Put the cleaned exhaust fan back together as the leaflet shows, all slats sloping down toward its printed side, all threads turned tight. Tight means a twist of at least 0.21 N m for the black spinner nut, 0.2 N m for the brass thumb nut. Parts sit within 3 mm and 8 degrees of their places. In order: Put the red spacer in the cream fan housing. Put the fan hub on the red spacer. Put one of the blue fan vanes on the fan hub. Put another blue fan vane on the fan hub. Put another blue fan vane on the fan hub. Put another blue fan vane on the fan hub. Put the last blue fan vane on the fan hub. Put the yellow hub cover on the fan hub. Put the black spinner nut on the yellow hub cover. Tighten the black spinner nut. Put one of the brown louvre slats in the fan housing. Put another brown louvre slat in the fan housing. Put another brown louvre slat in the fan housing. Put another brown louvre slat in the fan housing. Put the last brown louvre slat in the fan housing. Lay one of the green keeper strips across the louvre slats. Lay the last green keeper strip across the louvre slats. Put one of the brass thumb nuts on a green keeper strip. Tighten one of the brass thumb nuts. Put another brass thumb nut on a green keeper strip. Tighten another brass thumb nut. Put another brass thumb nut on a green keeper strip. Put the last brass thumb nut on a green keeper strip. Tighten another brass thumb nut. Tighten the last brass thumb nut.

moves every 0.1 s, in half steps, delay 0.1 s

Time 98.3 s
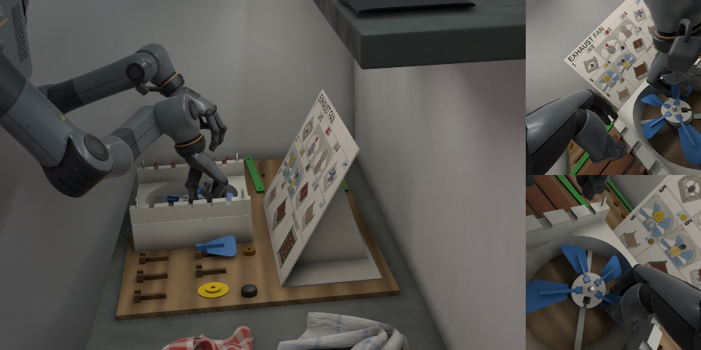C521 R459667644468593483587536533004t516542622i525561624m506564623r487542557e420608559 L458645684501600499402501520043t517483624i526423625m506423624r487460567e348619697

R520500525501422499500e541462512
R516500529501424499500t502507498i500496499m500496499
R513500529501428501500
R507500529501434501500
R503500524500444500500t501505498i500497499m500497499
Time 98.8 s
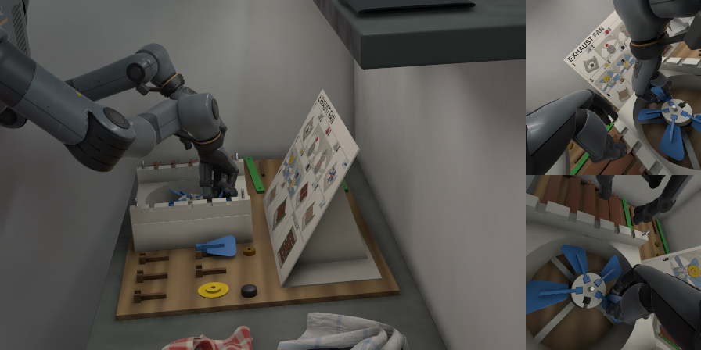C521 R466667650486593466544536582003t516542623i525561624m506563623r487542557e429599563 L458645684500600499402501520043t517483624i526423625m506423624r487460567e348619697

R501500513500468500500t500502500i500499500m500499500
R498500504t500499500i500501500m500501500
Rt500499500i500502500m500502500
Rt501498500i500502500m500502500
Rt501498500i500503500m500503500
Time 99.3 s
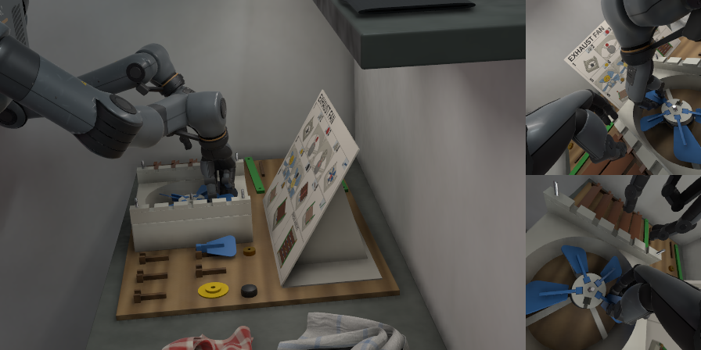C521 R466667653495593464521536591006t515540623i525562624m506564624r487542557e432596567 L458645684500600499402501520043t517483624i526423625m506423624r487460567e348619697

Rt500492500i501506500m500506500r500499501
Rt500484500i501511500m500512500r500499505
Rt500481500i501513500m500514501r500498506
Rt501485500i501508500m500509501r500498506
Ri500502500m500502500r500499505
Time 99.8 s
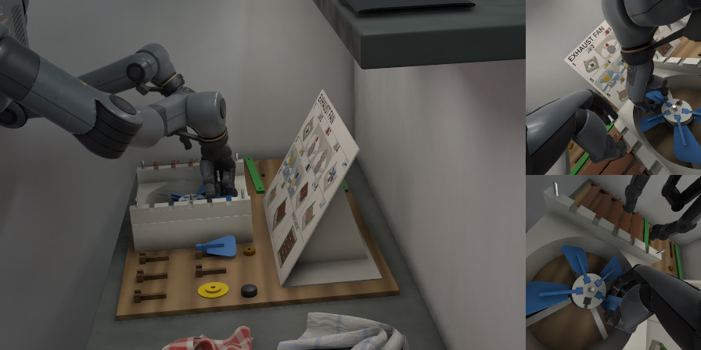C521 R466667653495593464521536591032t516526623i526573624m506576624r487541561e432596567 L458645684500600499402501520043t517483624i526423625m506423624r487460567e348619697

Rm500498500
Ri500499500m500496500r500501502
hold
Rr500500501
hold
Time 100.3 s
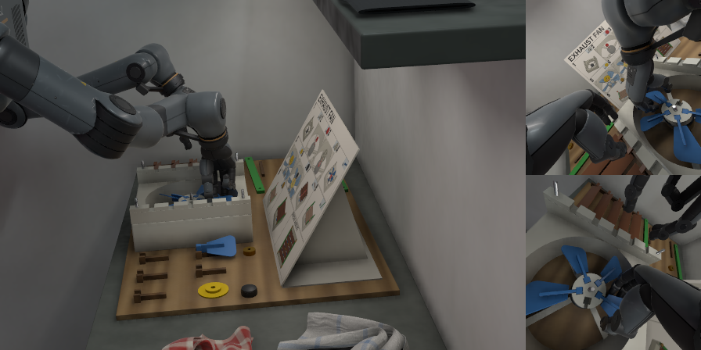C521 R466667653495593464522536591041t517518623i526575624m506576624r487540566e432596567 L458645684500600499402501520043t517483624i526423625m506423624r487460567e348619697

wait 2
R500496500
R500482506
R501464510
R503448506
R503440494t500502500i500498500m500497500
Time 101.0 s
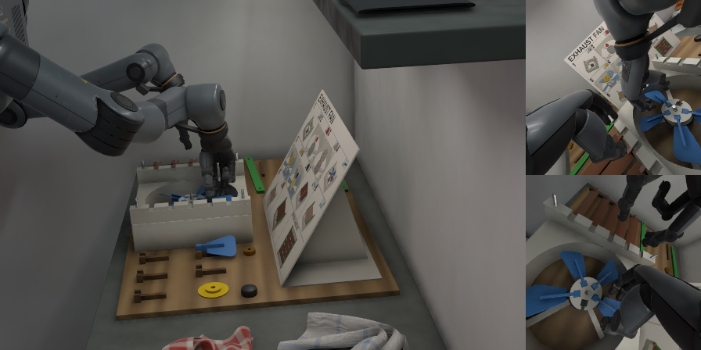C521 R467662655495593464522536591041t517518623i526575624m506576624r487540567e432595567 L458645684500600499402501520043t517483624i526423625m506423624r487460567e348619697

R503440468t500504500i500496500m500495500
R501446439501498499500t500504500i500496500m500495500
R502466425511492498500t500501500i500499500m500499500
R503484417524484497500t500503500i500499500m500499500r500500499
R500492402547470495500t500501500i500499500r500501500
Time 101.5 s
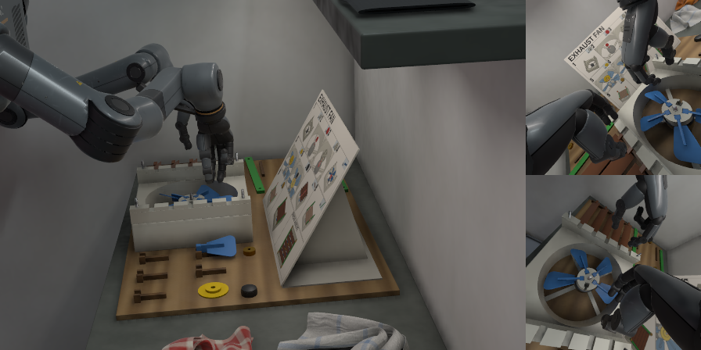C521 R468649640500596473516527595034t517521623i526572624m506571625r487540567e432593546 L458645684501600499402501520043t517483624i526423625m506423624r487460567e348619697

R500496390567458496500i500499500m500498500
R501510397567458499500t500505499i500497500m500496499r500500499
R506522411558464501500t500501500i500500501m500499500r500499500
R509536427551470502500m500501500
R508560447539476505500i500501500r500500501
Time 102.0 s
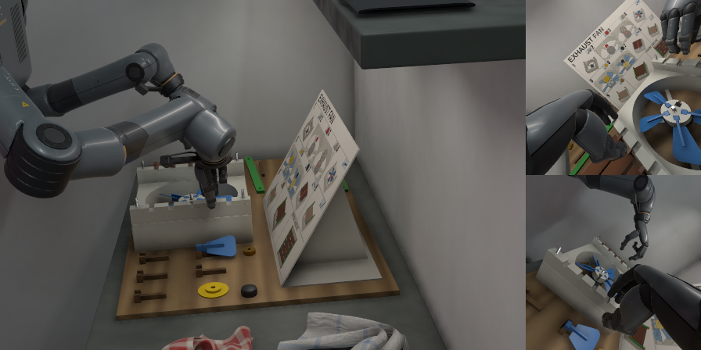C521 R468652615502596528482472594029t517524623i526571625m506569624r487540566e415593518 L458645684501600499402501520043t517483624i526423625m506423624r487460567e348619697

R505576463527484506500i500499499
R501570483514492503500
R499550493
R499524499
hold
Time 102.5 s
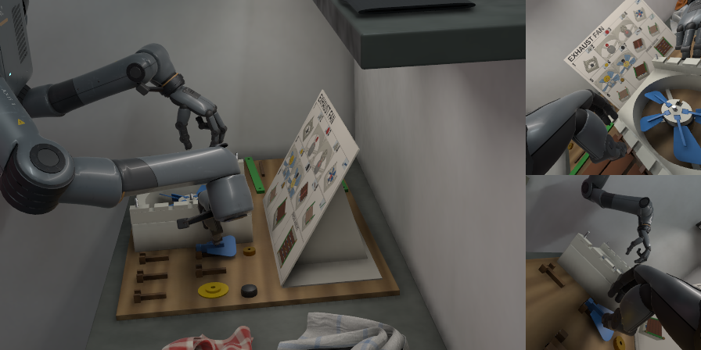C521 R469667611496591541476460588029t517524623i526570624m506570624r487540567e413600523 L458645684500600499402501520043t517483624i526423625m506423624r487460567e348619697

hold
hold
hold
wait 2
R500514506501500499500
R499528511503500497500
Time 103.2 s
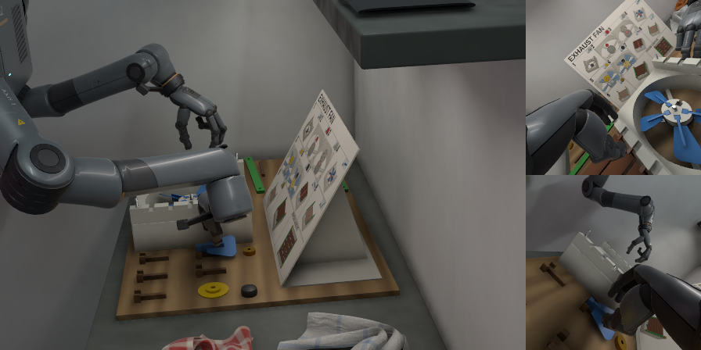C521 R469667611497592540476460589029t517524623i526570624m506570624r487540567e413601523 L458645684500600499402501520043t517483624i526423625m506423624r487460567e348619697

R498532515
R499528514
R500518508
R499506501
hold
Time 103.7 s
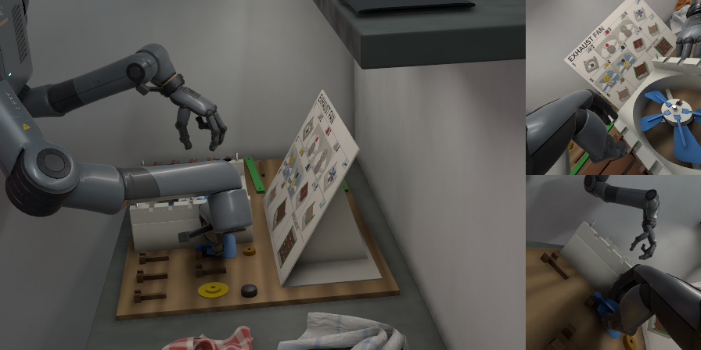C521 R469674614498591541475459588029t517524623i526570624m506570624r487540567e413604528 L458645684500600499402501520043t517483624i526423625m506423624r487460567e348619697

Rt500502500i500499500m500498500
Rt500504500i500496500m500495500
hold
Rt500504500i500496500m500495500
Rt500504500i500496500m500501500
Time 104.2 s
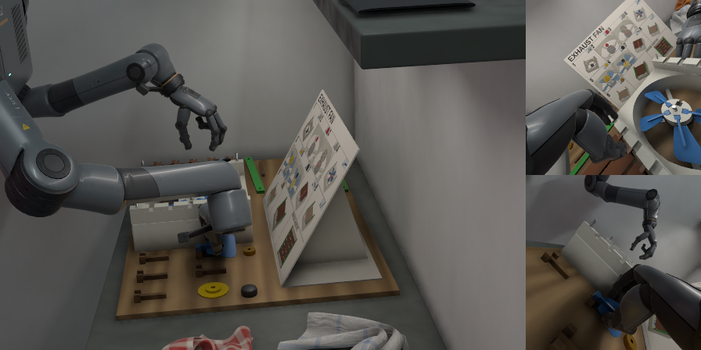C521 R469674614498591541475460588024t517526623i525567624m506567625r487540567e413604528 L458645684500600499402501520043t517483624i526423625m506423624r487460567e348619697

Rt500504500m500501500
Rt500505500i500496500
Rt500506500i500501500
Rt500506500
Rt500508499
Rt500508499
Rt501509499
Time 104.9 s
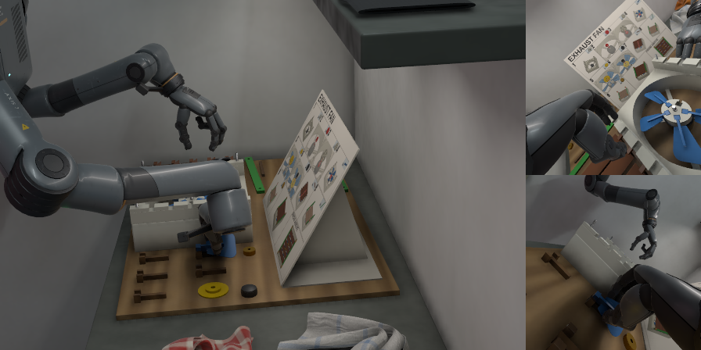C521 R469674613498591541475460588020t516530624i525566625m506568625r487540567e413604528 L458645684501600499402501520043t517483624i526423625m506423624r487460567e348619697

hold
Rt501508499
Rt501509499
Rt501509499
Rt501510499
Rt501508497i500498499m500497499
Rt501512496i500496499m500495498r500500497
Rt502516495i500494499m500493498
Rt502515495r500500497
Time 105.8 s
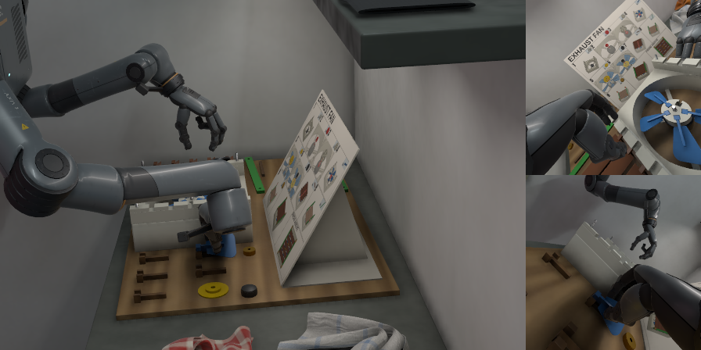C521 R469674613498591541475460588017t516533625i525566624m506568625r487540566e413604528 L458645684501600499402501520043t517483624i526423625m506423624r487460567e348619697

R500502506r500500497
R500500506r500500497
R500498506r500500497
R498496504
R498492504m500495498r500500497
R498486504e505492493
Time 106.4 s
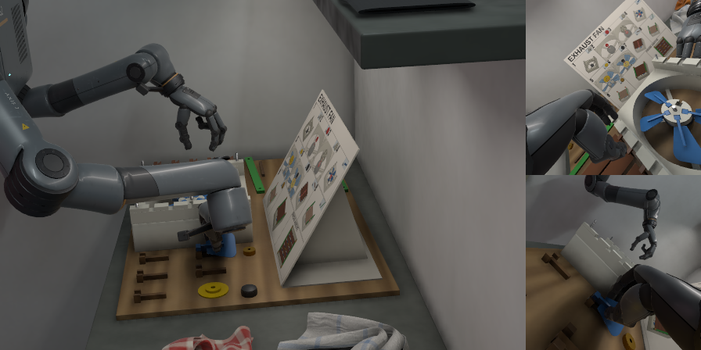C521 R469673613498591541475460588015t516535624i525565625m506567625r487540561e413603527 L458645684500600499402501520043t517483624i526423625m506423624r487460567e348619697

R500484503
R500484500t501506498m500498499r500501498
R503484500i500497499
R501486499r500501499
Rr500502499
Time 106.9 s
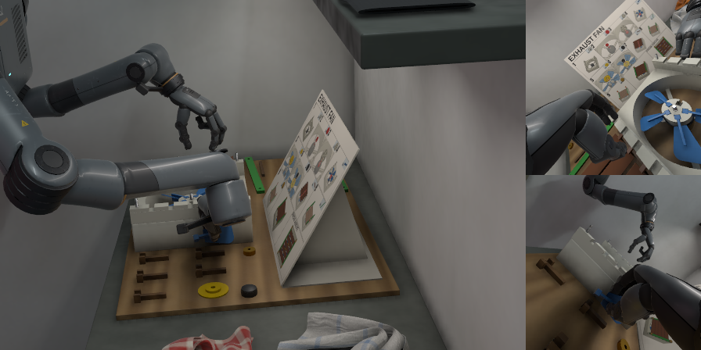C521 R468670614498591541475460588004t517543622i525563624m506563623r487541557e413602526 L458645684501600499402501520043t517483624i526423625m506423624r487460567e348619697

R500498500
hold
hold
hold
R500470500
R499440501499504499500
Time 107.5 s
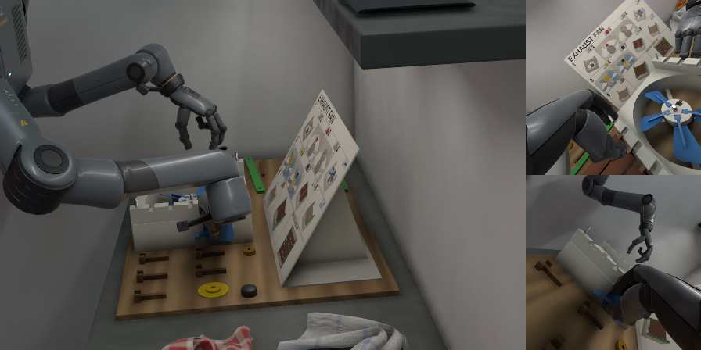C521 R468668614498591541475460588004t517543622i525563624m506563623r486543556e413601525 L458645684500600499402501520043t517483624i526423625m506423624r487460567e348619697

R494418511490518498500
R489410521482532501500
R485428528479540503500
R483454532479546503500
R483468535479548503500
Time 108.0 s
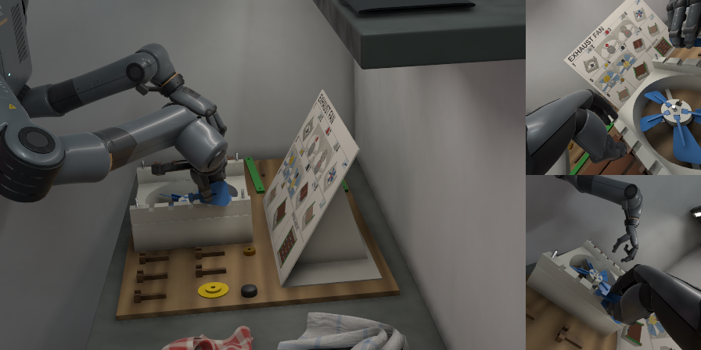C521 R467648618506596527499473596004t517543622i525563624m506563623r486543556e413592514 L458645684501600499402501520043t517483624i526423625m506423624r487460567e348619697

R484470539477550505500
R484474545473564511500
R485480549467576517500
R485484554465586524500
R486494559467594532500
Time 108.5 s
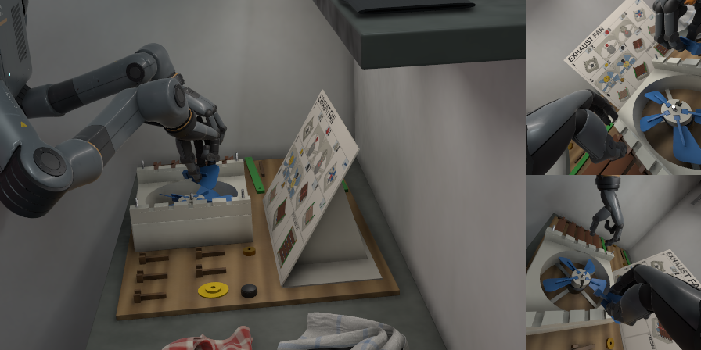C521 R462641629503600499554500584004t517543622i525563624m506563623r486543556e411602524 L458645684501600499402501520043t517483624i526423625m506423624r487460567e348619697

R486510556473594536500
R483530550478586536500
R487554536484566530500
R490576522492542521500t500505498e493510549
R492580510497522511500e504498510
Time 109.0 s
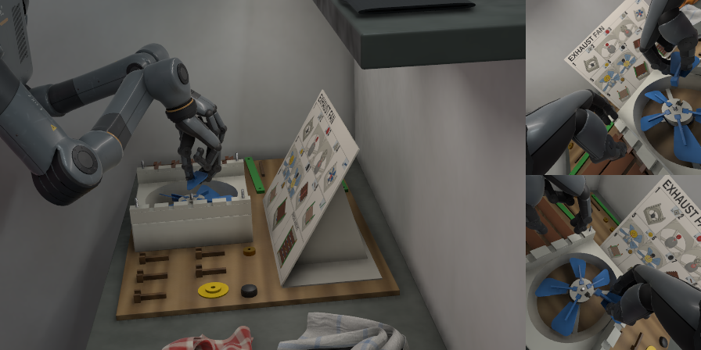C521 R456651642465593491591536521004t517543622i525563624m506563623r486543556e414612558 L458645685501600499402501520043t517483624i526423625m506423624r487460567e348619697

R497566503500508503500e504498496
R500538500
R499514499
hold
hold
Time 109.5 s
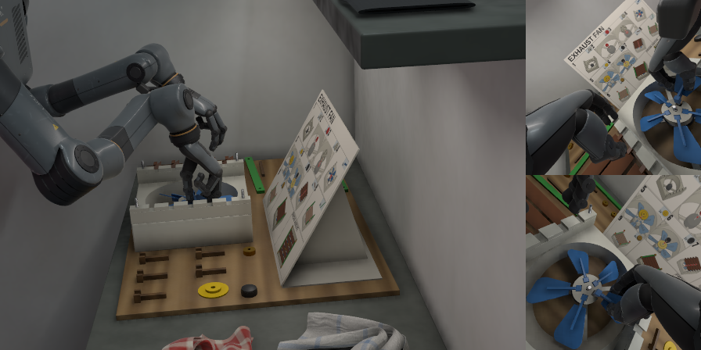C521 R456661642463593492591537518004t516543622i525563624m506564623r486543556e414612557 L458645684501600499402501520043t517483624i526423625m506423624r487460567e348619697

hold
hold
hold
R496502501500508497500
R492504500502514493500
R492512500502510493500
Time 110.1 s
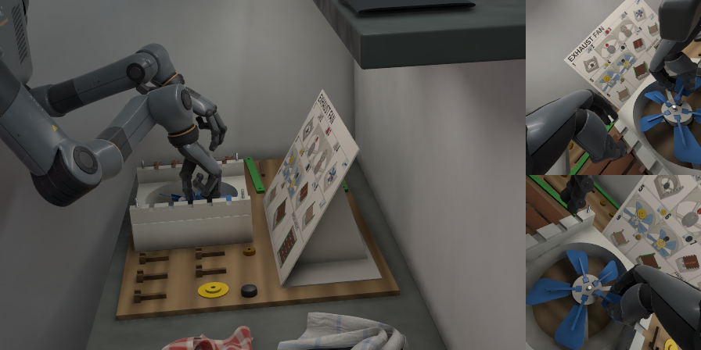C521 R456661642465593494592536514004t516543622i525563624m506564623r486543556e414612557 L458645684500600499402501520043t517483624i526423625m506423624r487460567e348619697

R494518500500506497500
R499514501
hold
hold
hold
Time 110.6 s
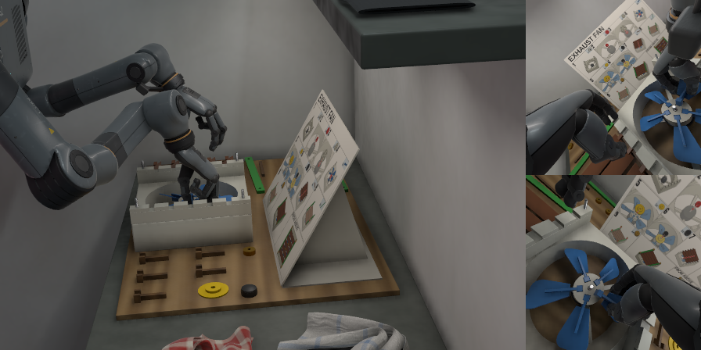C521 R455664642466594496593534511004t516543622i525562624m506564624r486543556e412614557 L458645684501600499402501520043t517483624i526423625m506423624r487460567e348619697

hold
hold
hold
R500490500
R500480500
R500484500
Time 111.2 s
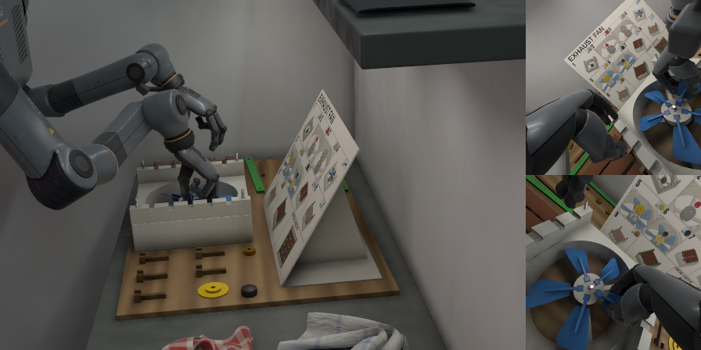C521 R455663642466594496593534511004t516543622i525563624m506564624r486543556e412614557 L458645684500600499402501520043t517483624i526423625m506423624r487460567e348619697

hold
hold
hold
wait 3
R500500500493502498500t502504499m500496499
R500502503489504497500
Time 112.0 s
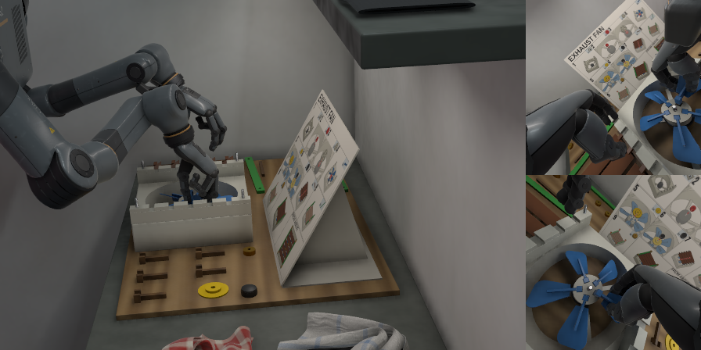C521 R455661642467594494594534510004t516543622i525563624m506564623r486543556e412613558 L458645684501600499402501520043t517483624i526423625m506423624r487460567e348619697

R498504504487504495500
R500506503487502495500
R499512501492502497500
R500514500
R499510499
